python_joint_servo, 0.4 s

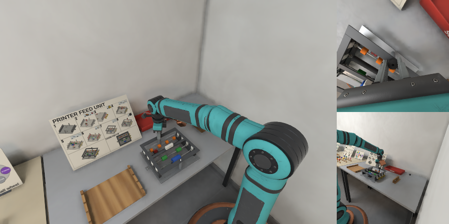R joints 12 0 110 0 70 132, 627 -118 85, 0 0 -100, 59 -81 0, 25. Camera 143 375 793, 51 -61 -61, -78 -63 -1
arm.servo_j([0.207, 0.000, 1.918, 0.003, 1.222, 2.309])
arm.gripper.move(0.025)

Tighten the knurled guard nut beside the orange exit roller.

arm.servo_j([0.207, 0.000, 1.916, 0.004, 1.225, 2.320])
arm.gripper.move(0.035)
